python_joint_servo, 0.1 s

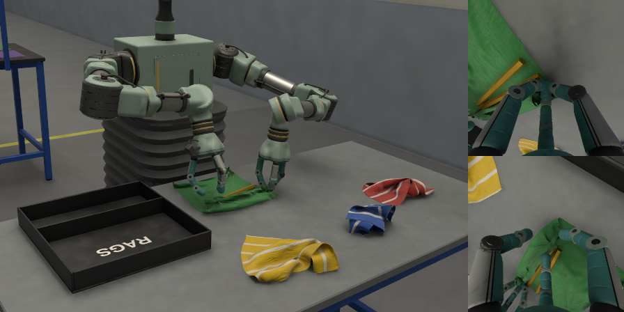R joints 93 29 -100 127 -148 103 68, 459 -94 65, 37 0 -93, -93 0 -37, 49, tips 0 -33 147, 28 16 146, -28 16 146. L joints 69 34 -74 112 -139 113 127, 449 108 19, 0 -14 -99, 0 99 -14, 0, tips 0 6 146, 5 -3 146, -5 -3 147. Torso joints 344. Base. Camera 1580 -873 655, -75 56 -34, 59 81 4
right.servo_j([1.622, 0.510, -1.753, 2.218, -2.575, 1.791, 1.194])
right.gripper.move(0.049)
right.move_thumb(0.000, -0.033, 0.147)
right.move_index(0.028, 0.016, 0.146)
right.move_middle(-0.028, 0.016, 0.146)
left.servo_j([1.208, 0.591, -1.284, 1.949, -2.435, 1.975, 2.220])
left.gripper.move(0.000)
left.move_thumb(0.000, 0.006, 0.146)
left.move_index(0.005, -0.003, 0.146)
left.move_middle(-0.005, -0.003, 0.147)
torso.move(0.344)
base.move(0.000, 0.000, 0.000)

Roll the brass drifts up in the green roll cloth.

right.move_thumb(0.000, -0.032, 0.147)
right.move_middle(-0.027, 0.016, 0.146)
left.servo_j([1.208, 0.583, -1.286, 1.946, -2.438, 1.976, 2.226])
left.gripper.move(0.035)
left.move_thumb(0.000, -0.019, 0.129)
left.move_index(-0.025, 0.015, 0.119)
left.move_middle(0.026, 0.015, 0.118)
